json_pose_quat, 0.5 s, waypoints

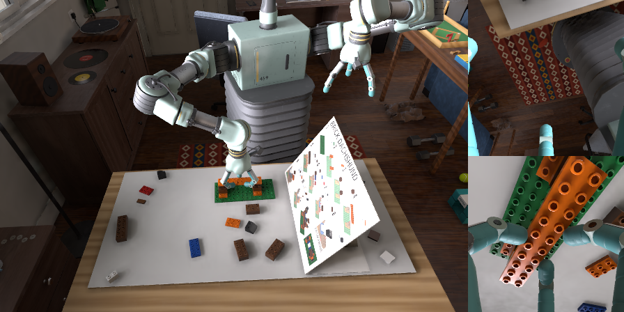R 409 -239 68, -1 0 -100, 97 -24 -1, 40, tips 0 -29 133, 23 14 133, -24 14 132. L 342 176 352, 0 0 -100, 0 -100 0, 142, tips 0 82 147, 71 -41 147, -71 -41 147. Base. Camera 1138 -413 906, -71 16 -68, 26 96 -5
{"right": {"position": [0.409, -0.239, 0.068], "rotation": [0.002, -0.787, -0.617, 0.002], "gripper": 0.040, "thumb": [0.000, -0.029, 0.133], "index": [0.023, 0.014, 0.133], "middle": [-0.024, 0.014, 0.132]}, "left": {"position": [0.342, 0.176, 0.352], "rotation": [0.000, -1.000, 0.000, 0.000], "gripper": 0.142, "thumb": [0.000, 0.082, 0.147], "index": [0.071, -0.041, 0.147], "middle": [-0.071, -0.041, 0.147]}, "base": [0.000, 0.000, 0.000]}

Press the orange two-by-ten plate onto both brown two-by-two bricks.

{"right": {"position": [0.409, -0.239, 0.062], "rotation": [0.003, -0.783, -0.622, 0.001], "gripper": 0.038, "thumb": [0.000, -0.027, 0.133], "index": [0.024, 0.013, 0.133], "middle": [-0.024, 0.013, 0.132]}, "left": {"position": [0.341, 0.175, 0.353]}}
